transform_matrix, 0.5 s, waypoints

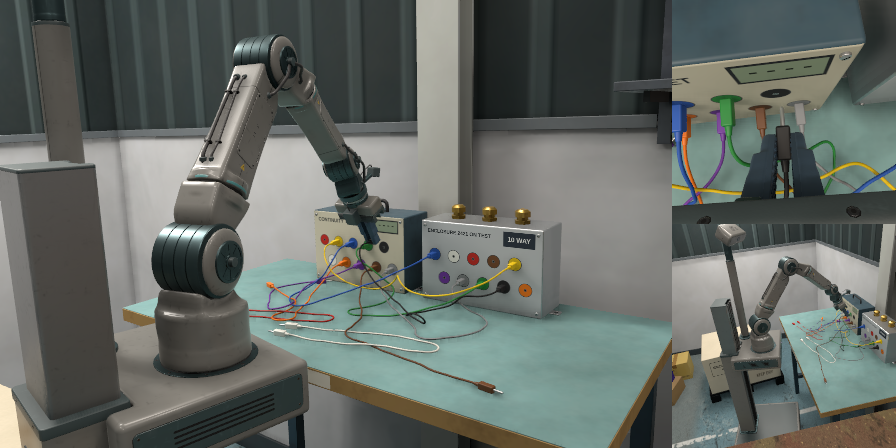R 638 219 153, 49 8 -87, 17 -99 0, 11. Base. Camera -335 -818 450, 63 76 -18, 77 -64 -4
matrix: 0.857 0.166 0.487 0.638 0.144 -0.986 0.082 0.219 0.494 0.000 -0.870 0.153; gripper: 0.011
base: 0.000 0.000 0.000

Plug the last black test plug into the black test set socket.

matrix: 0.848 0.206 0.488 0.646 0.176 -0.979 0.108 0.224 0.500 -0.006 -0.866 0.129; gripper: 0.000
